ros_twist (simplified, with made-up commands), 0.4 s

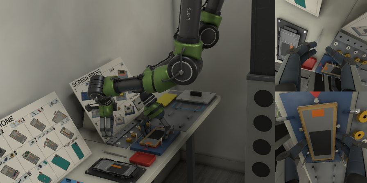R 335 56 832, 1 -2 -100, 100 1 1, 73, tips 0 -45 145, 12 44 147, -12 45 147. L 465 208 893, 0 0 -100, 31 -95 0, 23, tips 0 21 146, 12 -20 147, -12 -20 147. Base. Camera -354 1346 1599, 47 -80 -36, -87 -48 -8

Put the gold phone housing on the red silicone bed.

right_twist: {linear: {x: 0.001, y: -0.001, z: 0.009}, angular: {x: 0.00, y: 0.00, z: 0.00}}
right_gripper: {position: 0.078}
right_thumb: {thumb_x: 0.000, thumb_y: -0.008, thumb_z: 0.000}
right_index: {index_x: 0.000, index_y: 0.005, index_z: 0.000}
right_middle: {middle_x: 0.000, middle_y: 0.005, middle_z: -0.001}
left_twist: {linear: {x: 0.000, y: 0.000, z: 0.000}, angular: {x: 0.00, y: 0.00, z: 0.00}}
left_gripper: {position: 0.023}
left_thumb: {thumb_x: 0.000, thumb_y: 0.000, thumb_z: 0.000}
left_index: {index_x: 0.000, index_y: 0.000, index_z: 0.000}
left_middle: {middle_x: 0.000, middle_y: 0.000, middle_z: 0.000}
cmd_vel: {linear: {x: 0.000, y: 0.000}, angular: {z: 0.000}}
